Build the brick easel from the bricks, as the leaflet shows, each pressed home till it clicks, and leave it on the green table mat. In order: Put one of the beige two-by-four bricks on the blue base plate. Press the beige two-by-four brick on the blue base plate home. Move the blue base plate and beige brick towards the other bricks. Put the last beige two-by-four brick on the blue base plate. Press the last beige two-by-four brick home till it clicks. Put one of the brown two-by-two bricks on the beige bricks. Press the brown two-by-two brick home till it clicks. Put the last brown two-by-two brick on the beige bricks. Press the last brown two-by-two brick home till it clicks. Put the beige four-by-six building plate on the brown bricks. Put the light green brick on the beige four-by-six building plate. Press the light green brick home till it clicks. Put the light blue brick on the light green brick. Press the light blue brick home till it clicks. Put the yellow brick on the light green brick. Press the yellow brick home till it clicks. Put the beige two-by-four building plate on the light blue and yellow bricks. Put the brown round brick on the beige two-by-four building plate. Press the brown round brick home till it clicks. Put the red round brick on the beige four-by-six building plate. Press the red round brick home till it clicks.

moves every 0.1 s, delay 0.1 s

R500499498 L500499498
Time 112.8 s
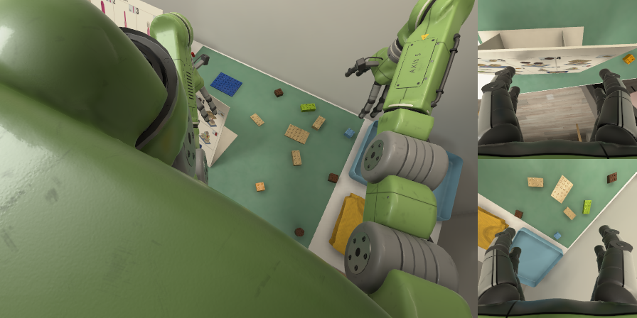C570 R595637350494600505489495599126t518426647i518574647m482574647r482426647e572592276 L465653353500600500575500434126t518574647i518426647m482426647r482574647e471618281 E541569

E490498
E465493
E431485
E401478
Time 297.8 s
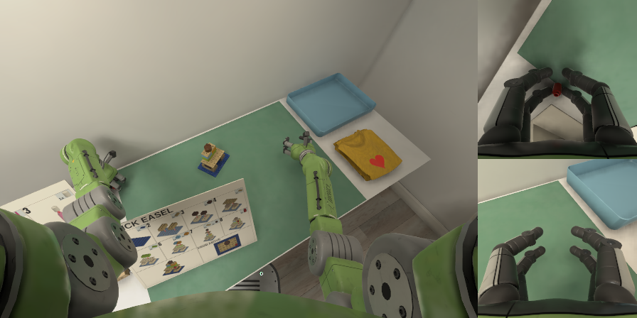C561 R563700379493557582600500508043t519471646i518529646m482529646r482471647e554634258 L372716338500600500594500466014t518514647i518485647m482485647r482515647e419628281 E500560

Lr500499500
Lm500502499r500498499
Lm500503499
hold
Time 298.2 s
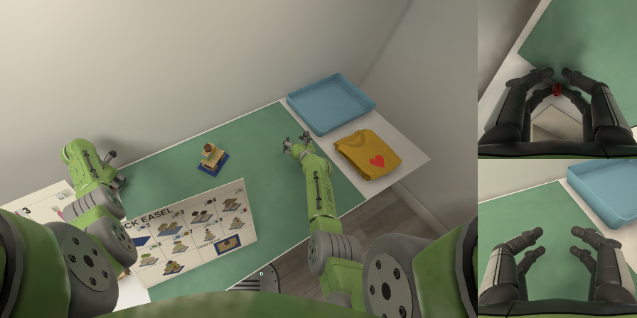C561 R563700379493557582600500508043t519471646i518529646m482529646r482471647e554634258 L372716338500600500594500466011t518513647i518487647m482485647r482514647e419628281 E500560

L501498499r500498499
L501495499m500503499
L501491499
L500484500
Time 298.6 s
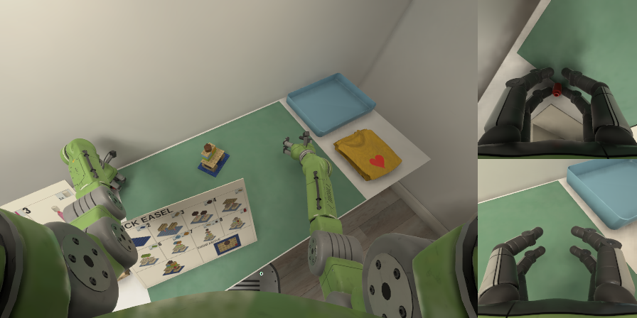C561 R563700379493557582600500508043t519471646i518529646m482529646r482471647e554634258 L372715338500600500594500466011t518513647i518487647m482485647r482514647e419628281 E500560

L501481499m500503499r500497499
L501480499m500504499e503502497
L501483498e502501498
L500489500
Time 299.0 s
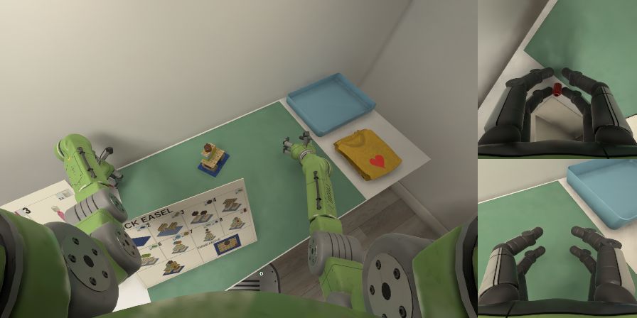C561 R563700379493557582600500508043t519471646i518529646m482529646r482471647e554634258 L372708338500600500594500466011t518513647i518487647m482486647r482515647e420628279 E500560

Lr500496499
L501499499
hold
L501497499r500496498
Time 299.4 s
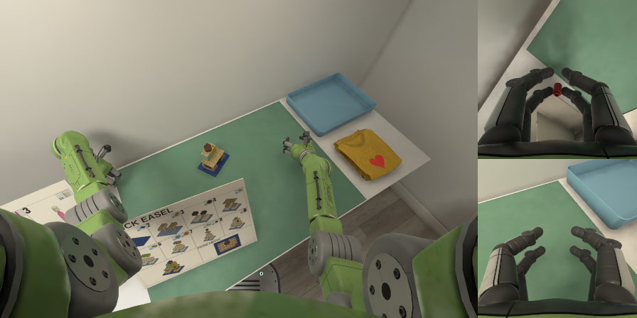C561 R563700379493557582600500508043t519471646i518529646m482529646r482471647e554634258 L372705338500600500594500466011t518513647i518487647m482486647r482514647e420628279 E500560

L501487499
L501474499m500504499r500496498
L501463499r500495499
L504457500500501500500
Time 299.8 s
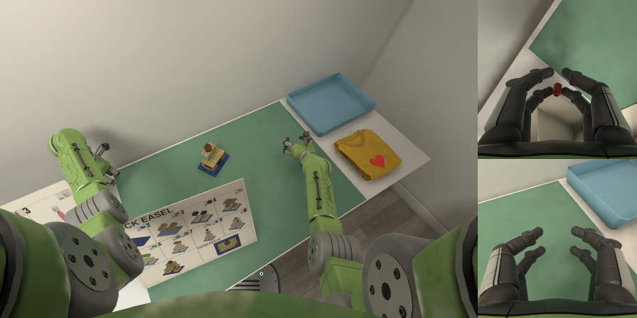C561 R563700379493557582600500508043t519471646i518529646m482529646r482471647e554634258 L372700338500600500594500466011t518513647i518487647m482486647r482514646e421628278 E500560

L514457504499503500500
L526462507499505500500
L539475511498508500500r500495498e517499503
L549489515498510500500e521503504
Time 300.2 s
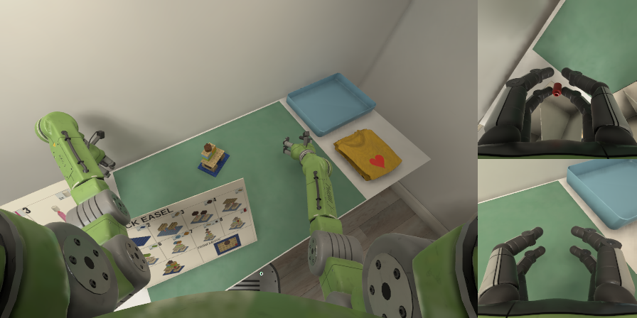C561 R563700379493557582600500508043t519471646i518529646m482529646r482471647e554634258 L378683340499600500593501463011t518513647i518487647m482486647r482514647e425625278 E500560

L554497517498511500500m500505498e522504504
L555499516498511500500
L555499516498511500500
L555500516498511500500
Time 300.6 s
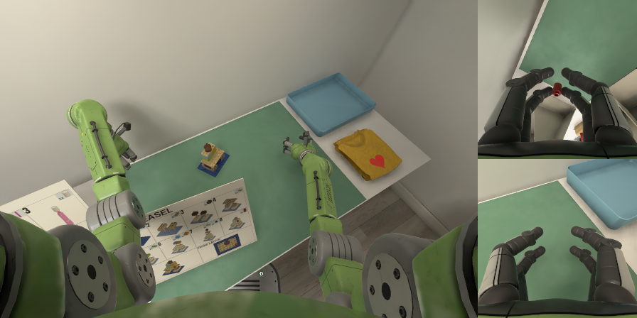C561 R563700379493557582600500508043t519471646i518529646m482529646r482471647e554634258 L399680346498600498586501449011t518513647i518487647m482486647r482514647e434626278 E500560

L554499516499511501500
L554500516499511501500
L554500516499511501500
L554499517500511501500
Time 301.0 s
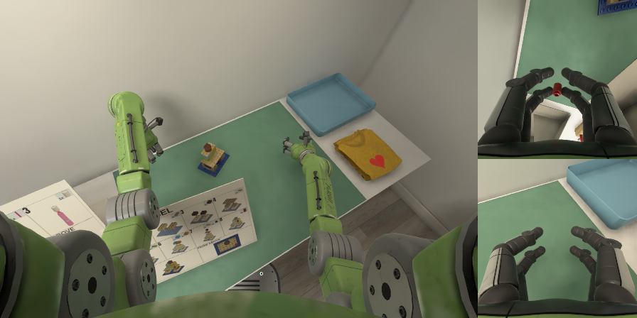C561 R563700379493557582600500508043t519471646i518529646m482529646r482471647e554634258 L422680353495600496576501435011t518513647i518487647m482486647r482514647e442626281 E500560

Re500499501 L554499516501511501500e520500511
L554499516501511501500
L554499516501511502500m500505498r500494498
L554499516501510502500
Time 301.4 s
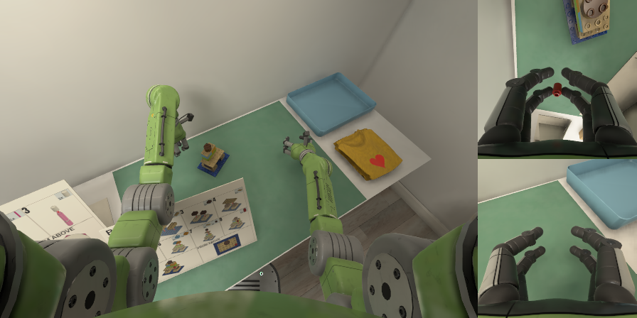C561 R563699379493557582600500508043t519471646i518529646m482529646r482471647e554633258 L445680361492600497565503424011t518513647i518487647m482486647r482514647e451625285 E500560

L554499516501511502500
L553499515502511502500
L553499515502511502500
L551501515502510502500
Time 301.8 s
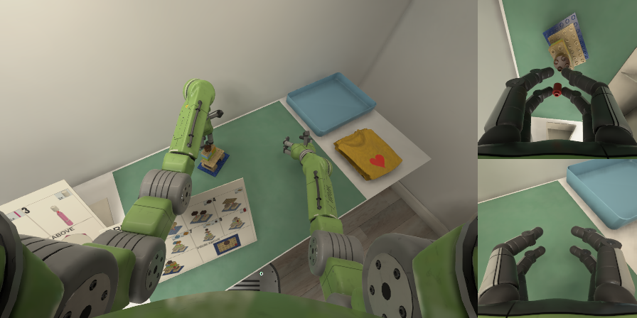C561 R563699379493557582600500508043t519471646i518529646m482529646r482471647e554633258 L468680368488599500552506415011t518513647i518487647m482486646r482514647e461621292 E500560

L542510512501509501500
L530520508501507501500
L515525504
L505526501r500494497
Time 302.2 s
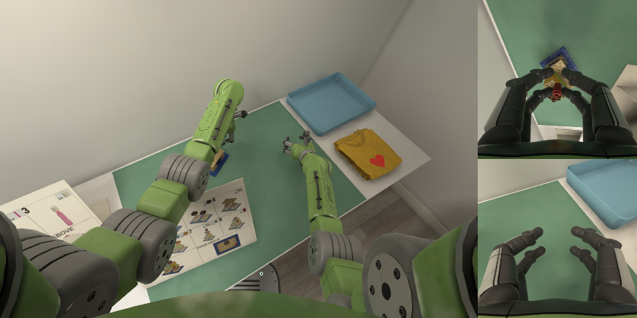C561 R563699379493557582600500508043t519471646i518529646m482529646r482471647e553633258 L486684373485599502540508409011t518513647i518487647m482486646r482514647e471616298 E500560

L499525499
L498522499
L498515499m500506499r500494498
L499509499
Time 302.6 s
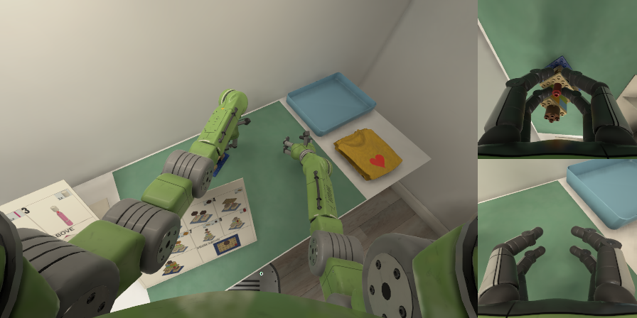C561 R563699379493557582600500508043t519471646i518529646m482529646r482471647e554633258 L488695374485599503539509408011t518513647i518487647m482486646r482514646e472616300 E500560

L499504499
Lm500506498
L499500499
L499500499
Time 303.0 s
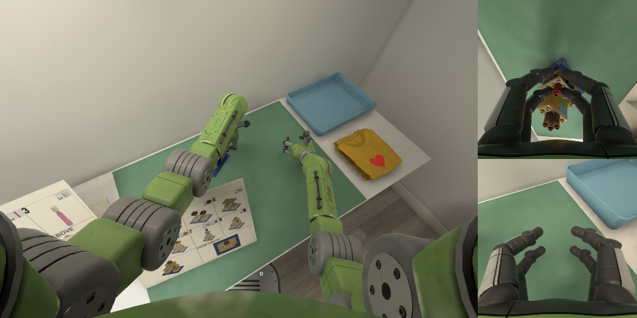C561 R563699379493557582600501508043t519471646i518529646m482529646r482471647e554633257 L488698374485599503539509408011t518513647i518487647m482486647r482514646e472617301 E500560

hold
Lr500493498
Lm500506497
hold
L498499498r500493498
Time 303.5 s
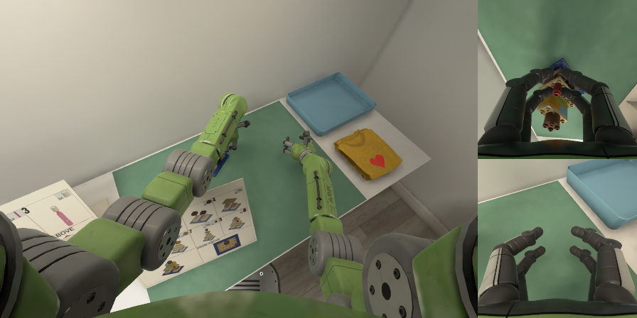C561 R563699379493557582600500508043t519471646i518529646m482529646r482471647e554633258 L488698374485599503539509408011t518513647i518487647m482486647r482514647e472617301 E500560

hold
hold
hold
L499501498499500498500
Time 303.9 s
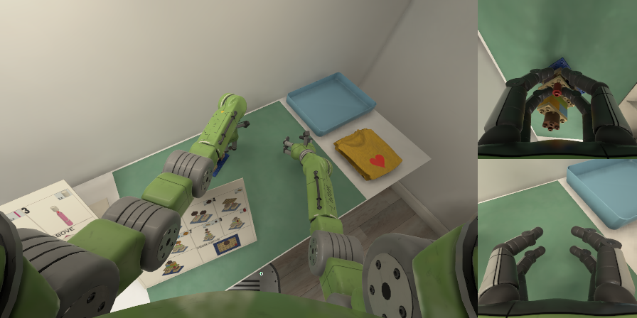C561 R563699379493557582600500508043t519471646i518529646m482529646r482471647e554633258 L487698374485599503539509408011t518513647i518487647m482487646r482514647e472617300 E500560

L498504498498500497500
L498506499498500498500
L499506499
L500505498m500506498
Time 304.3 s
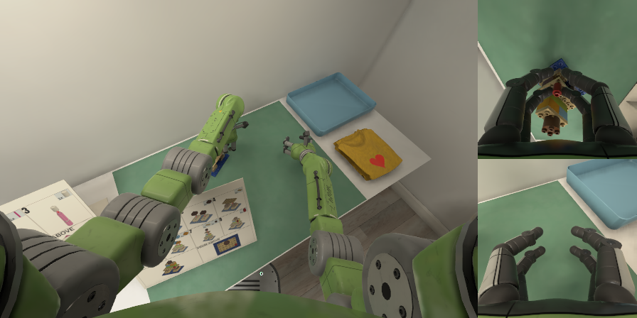C561 R563699379493557582600500508043t519471646i518529646m482529646r482471647e554633258 L487700374488599501539506408011t518513647i518487647m482486646r482514647e471616302 E500560

L499504497
L499502498
hold
hold
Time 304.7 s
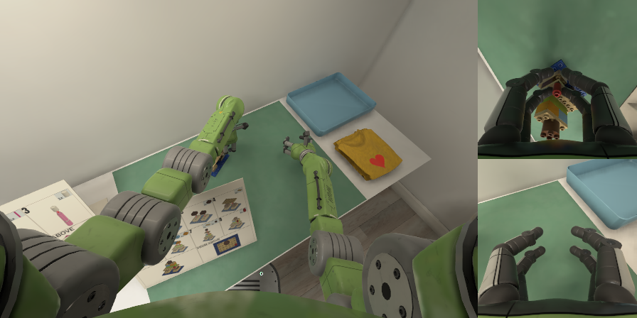C561 R563699379493557582600500508043t519471646i518529646m482529646r482471647e554633258 L487702374488599501539506408011t518513647i518487647m482486646r482513647e472616303 E500560

hold
Lt500505500i500495500m500500499r500499498
Lt500508500i500492500m500496499r500503498
Lm500494499r500504498
Lm500494500r500505500
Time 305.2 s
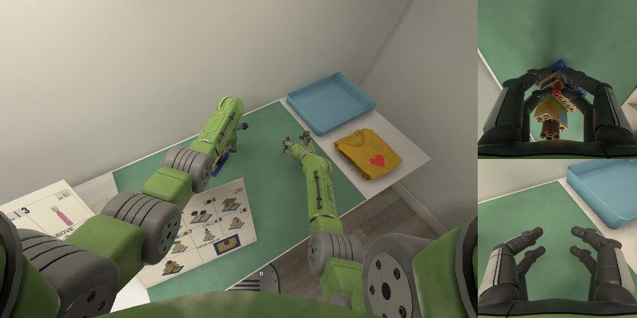C561 R563699379493557582600500508043t519471646i518529646m482529646r482471647e554633258 L487702373488599501539506408019t518518647i518483647m482485646r482514645e472616303 E500560

Lr500505502
Lm500497501r500504502
hold
hold
L500492499
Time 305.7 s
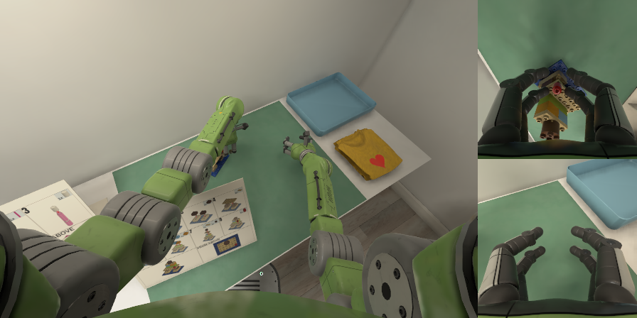C561 R563699379493557582600500508043t519471646i518529646m482529646r482471647e554633258 L487702373488599501539506408026t518521647i518479647m482479646r482521647e472616302 E500560

L500485499
L499480499497500499500
L498481499494500498500
L497486504
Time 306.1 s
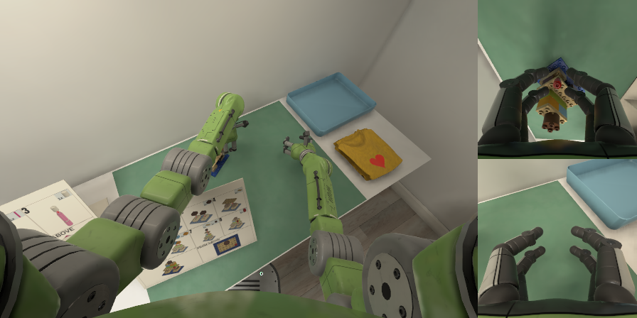C561 R563699379493557582600500508043t519471646i518529646m482529646r482471647e554633258 L487697373488599499539504408027t518521647i518479647m482479646r482521647e471616302 E500560

L495495508
L494501510
L495502509
L497504504
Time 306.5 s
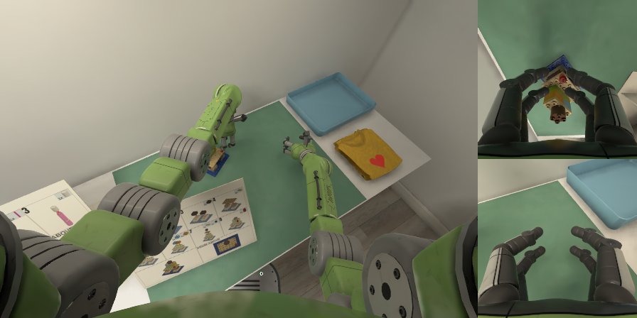C561 R563699379493557582600500508043t519471646i518529646m482529646r482471647e554633258 L486695377489599496539500408027t518521647i518479647m482479646r482521647e471609308 E500560

L498506500
L499507498e502486508
L499505497e502485508
L499504496e500497501
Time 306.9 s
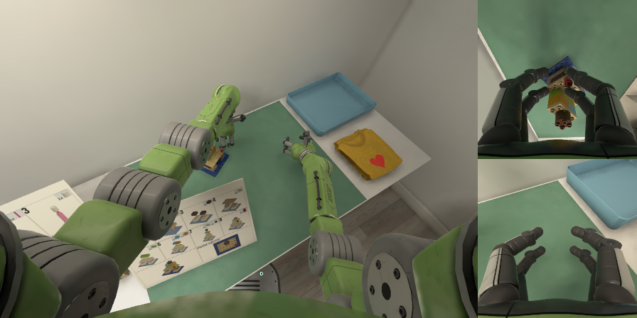C561 R563699379493557582600500508043t519471646i518529646m482529646r482471647e554633257 L485697378489599496539500408027t518521647i518479647m482479646r482521646e472604312 E500560

L498505496e498510495
L498506496r500502501e498509495
L498507496e499502498
hold
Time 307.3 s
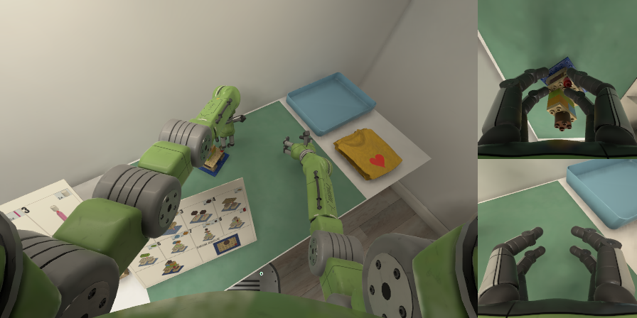C561 R563699379493557582600501508043t519471646i518529646m482529646r482471647e553633258 L485698378489599496539501408027t518521647i518479647m482479646r482519645e472603313 E500560

Lr500505503
L499503498r500507504
L499500499
L499496500r500508504e498509494
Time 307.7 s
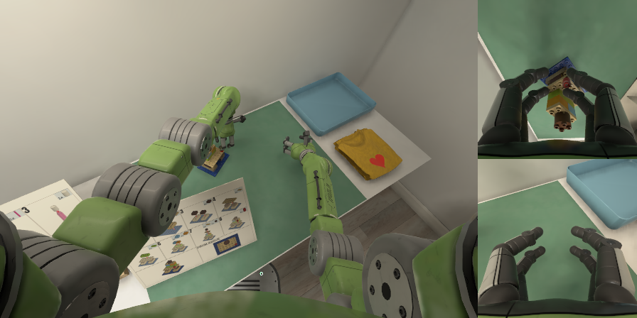C561 R563699379493557582600500508043t519471646i518529646m482529646r482471647e554633258 L485698378489599496539500408027t518521647i518479647m482479646r482518645e472602314 E500560

L500493498r500508504e496520489
L501488494r500506502e496524483
L502484491r500500499e497522483
L504486486r500496498e498520483
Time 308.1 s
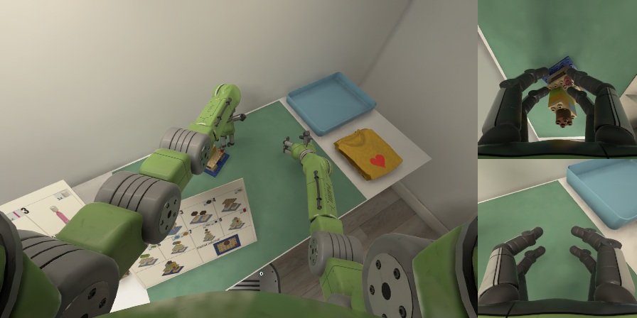C561 R563699379493557582600501508043t519471646i518529646m482529646r482471647e554633257 L485695377489599496539500408027t518521647i518479647m482479646r482526649e471609309 E500560

L505490484r500496498e499518485
L503495489
hold
L499499499
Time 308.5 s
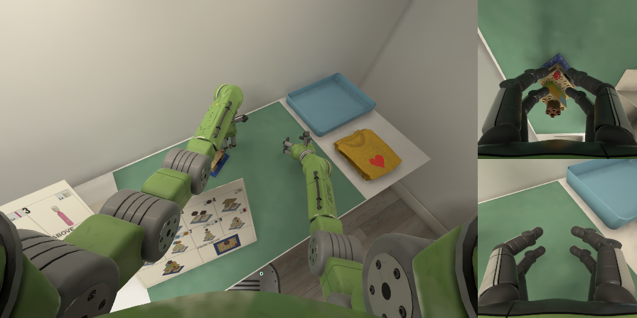C561 R563700379493557582600501508043t519471646i518529646m482529646r482471647e554634258 L487692373490599496539501408027t518521647i518479647m482479646r482522647e471618302 E500560

hold
L499499499500500499500
L500503499499499496500
L500509500499497492500
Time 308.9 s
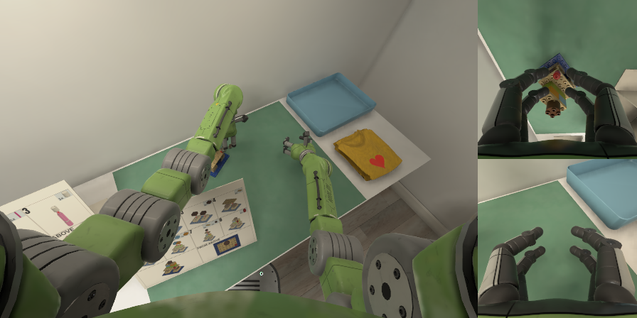C561 R563700379493557582600500508043t519471646i518529646m482529646r482471647e554634257 L487692373490599496539500408027t518521647i518479647m482479646r482522647e470618302 E500560

L501513501499497490500
L500515501499497490500
L500515500
L500515499
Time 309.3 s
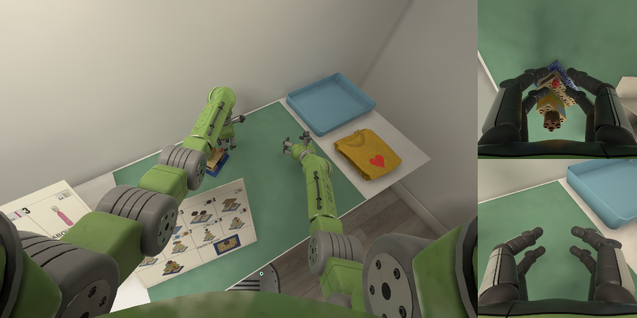C561 R563700379493557582600500508043t519471646i518529646m482529646r482471647e554634258 L488696374501600494542494410027t518521647i518479647m482479646r482522647e468616305 E500560

L500509499501500499500
hold
hold
hold
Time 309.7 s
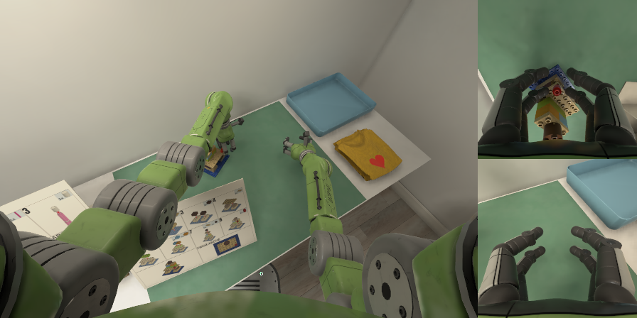C561 R563700379493557582600500508043t519471646i518529646m482529646r482471647e554634257 L488702374505600494543492410027t518521647i518479647m482479646r482522647e467615306 E500560

L499499498t500496500i500503500m500502500r500497500
Lt500494500i500505500m500504500r500495500
Lt500494500i500505500m500504500r500495500
Lt500496500i500505500m500504500r500495500
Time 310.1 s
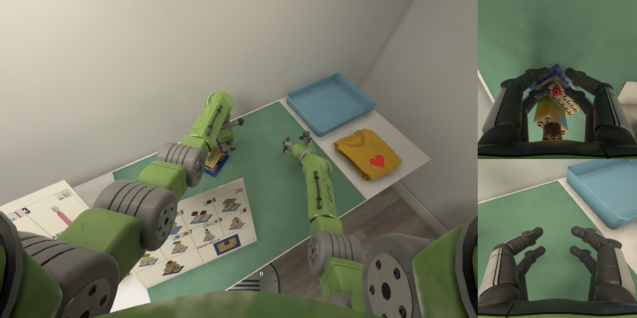C561 R563700379493557582600500508043t519471646i518529646m482529646r482471647e554634258 L488702374505600494543492410021t518518647i518481647m482480646r482519647e467616306 E500560

Lm500504500r500496500
Lt500498499m500501500r500498499
Lt500495498i500506498m500506498r500494498
Lt500500499i500501500m500503500r500499500
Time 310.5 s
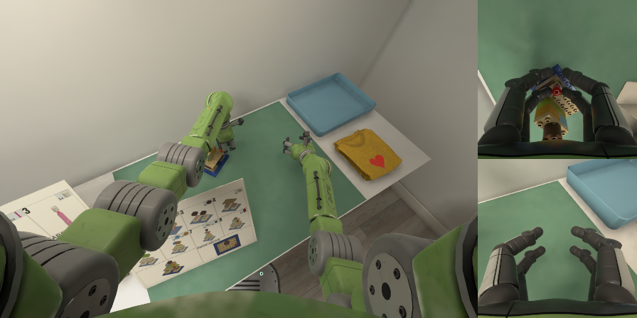C561 R563700379493557582600500508043t519471646i518529646m482529646r482471647e554634258 L488702374505600494543492410012t518514647i518486647m482484646r482515647e467616306 E500560

Lt500501501
L499498498502500497500i500498501
L498497497505500493500m500503500
L496497495507500490500r500498500
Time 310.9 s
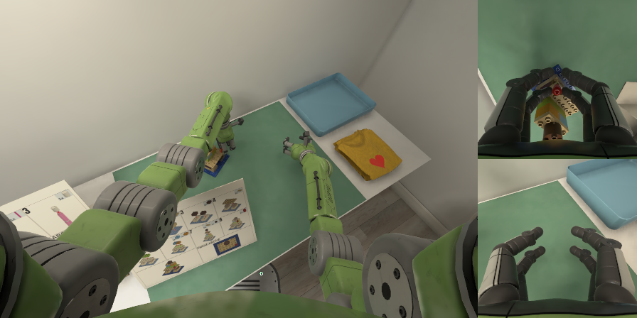C561 R563700379493557582600500508043t519471646i518529646m482529646r482471647e554634257 L488701374506600495543493410010t518513647i518487646m482485647r482515647e467617304 E500560

L496496495508500489500
L496497496509500489500
L497497496508500490500m500503499r500497499
L497498497505500493500
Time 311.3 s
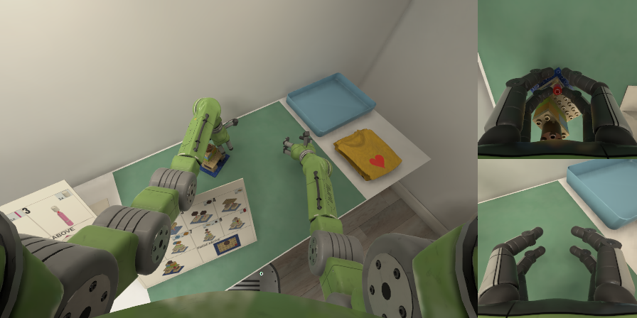C561 R563700379493557582600500508043t519471646i518529646m482529646r482471647e554634258 L487700373521598506542497409010t518513647i518487647m482486647r482515647e461628294 E500560

L498499498503500495500
L499500499r500497499
L500501499
Lr500496499
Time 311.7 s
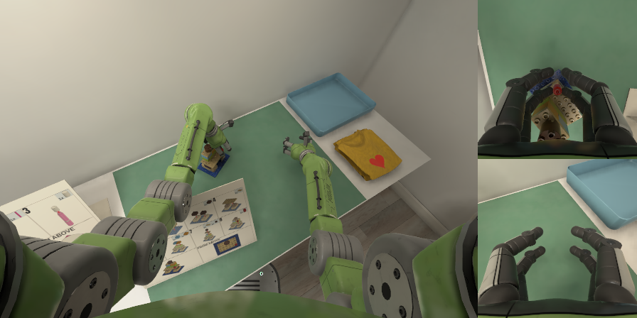C561 R563700379493557582600500508043t519471646i518529646m482529646r482471647e554634258 L486700373529595512542498409010t518513647i518487647m482486647r482515647e458632289 E500560

hold
R500499499 Lm500503499
hold
Lm500504498r500496498
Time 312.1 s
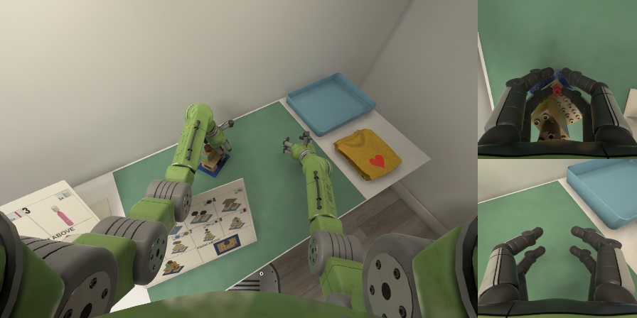C561 R563700379493557582600500508043t519471646i518529646m482529646r482471647e554634258 L487700373529595512542498409010t518513647i518487647m482486647r482514647e458632289 E500560

L499502498
L499504498
L499505497
L500504498
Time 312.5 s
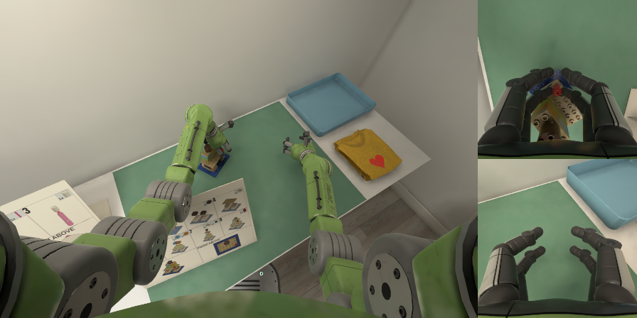C561 R563700379493557582600500508043t519471646i518529646m482529646r482471647e554634258 L486701373528595511542498409010t518513647i518487647m482486646r482514646e458632289 E500560

L499505497
L499505497r500496499
hold
Lm500504500
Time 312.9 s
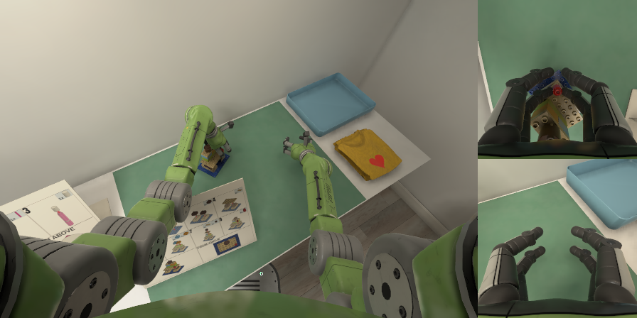C561 R563700379493557582600500508043t519471646i518529646m482529646r482471647e554634258 L486702373528595512542499409010t518513647i518487647m482486646r482514646e458632289 E500560

L499501498
L500499498r500495499
L500498499m500503500
L500498499
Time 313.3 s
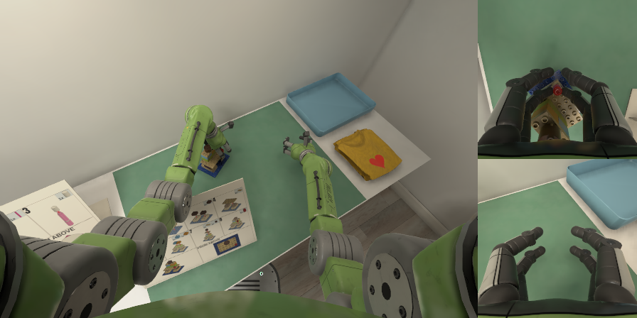C561 R563700379493557582600500508043t519471646i518529646m482529646r482471647e554634258 L486701372528595511542499409010t518513647i518487647m482486647r482514647e458632289 E500560

L500498499
L500498499
hold
hold
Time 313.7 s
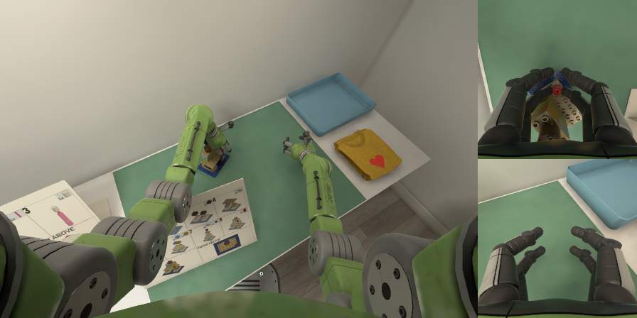C561 R563700379493557582600500508043t519471646i518529646m482529646r482471647e554634258 L486701372528595511542498409010t518513647i518487647m482486647r482514647e458632289 E500560

hold
Lm500505498r500495498
L500498500
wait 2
L500499499
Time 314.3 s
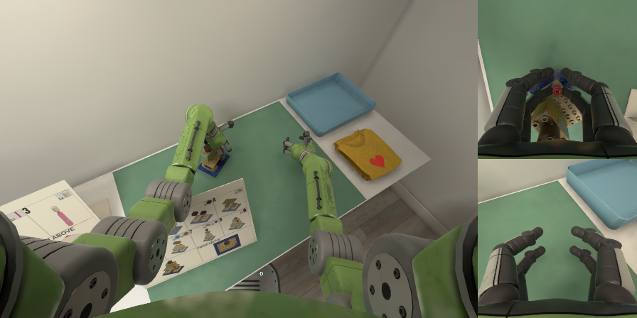C561 R563700379493557582600500508043t519471646i518529646m482529646r482471647e554634258 L487701373529595511542498409010t518513647i518487647m482486647r482514647e458632289 E500560

hold
Lt500502500i500498500m500503498r500497498
Lt500508500i500492500m500496498r500504498
Li500492500m500495498r500505498
Lm500494499r500506499
Lm500495501r500505501
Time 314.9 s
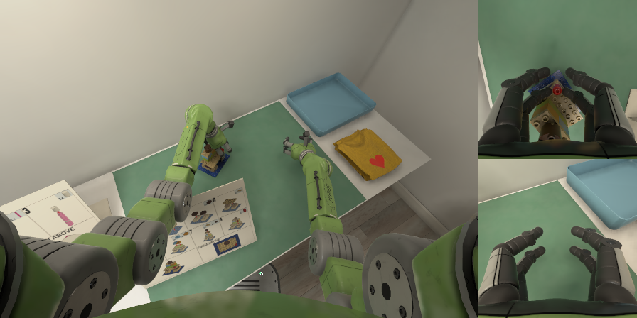C561 R563700379493557582600500508043t519471646i518529646m482529646r482471647e554634258 L487701373529595511542498409024t518520647i518480647m482483645r482517645e458632289 E500560

hold
hold
Lr500501501
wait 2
L500493499
L500486499
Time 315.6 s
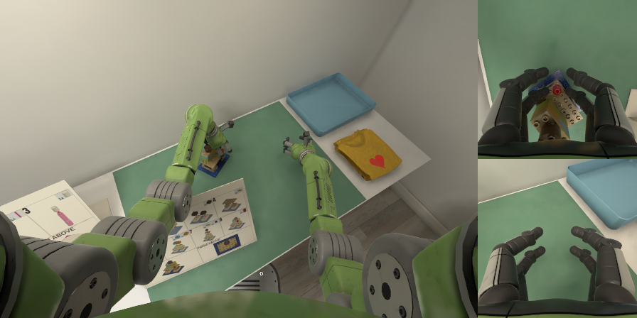C561 R563700379493557582600500508043t519471646i518529646m482529646r482471647e554634258 L487701373528595511542498409027t518521647i518479647m482479646r482522647e458632289 E500560

L500481499501500501500
L499481499501500501500
L498486503
L496495507
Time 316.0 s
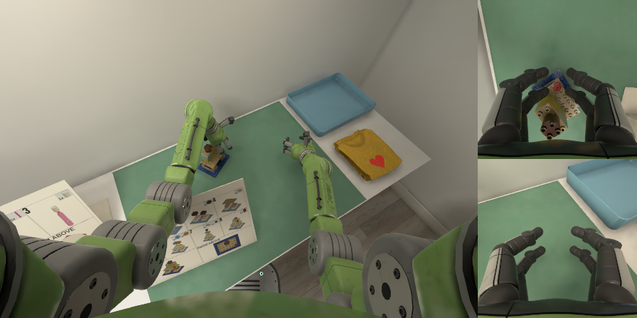C561 R563700379493557582600500508043t519471646i518529646m482529646r482471647e554634258 L487694373528595513542500409027t518521647i518479647m482479646r482522647e458632288 E500560

L495501510500500500500
L496503510
L498505505
L499506501
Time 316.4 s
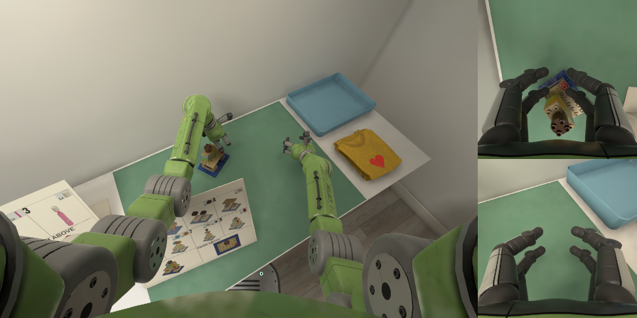C561 R563700379493557582600500508043t519471646i518529646m482529646r482471647e554634258 L485694377528595513542500409027t518521647i518479647m482479646r482522647e458629292 E500560

L499507498
L499507497
L499506497
L499507498
